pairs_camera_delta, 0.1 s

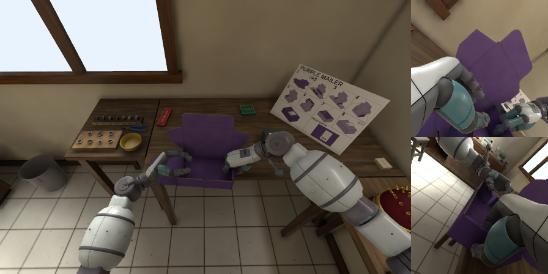R 115 150 784, -14 57 81, -99 -12 -8, 2, tips 24 43 152, 25 73 153, 9 57 75. L -77 113 757, 100 6 1, -5 84 -54, 31, tips 22 -31 154, 30 -82 154, 6 -83 155. Base. Head 0 49. Camera 728, 0 -66 -75

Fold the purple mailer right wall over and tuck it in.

R: position x=+0 y=+5 z=+1 rotation rx=-1.0 ry=+1.4 rz=+0.1 grip=+13 thumb thumb_x=-2 thumb_y=-13 thumb_z=+1 index index_x=-2 index_y=+11 index_z=+1 middle middle_x=+0 middle_y=-4 middle_z=+9 | L: position x=+4 y=+1 z=+4 rotation rx=-0.1 ry=+0.4 rz=-0.5 grip=+4 thumb thumb_x=-8 thumb_y=+4 thumb_z=+0 index index_x=+0 index_y=+0 index_z=+1 middle middle_x=+0 middle_y=+0 middle_z=+0 | base forward=+0 left=+0 turn_left=+0.0
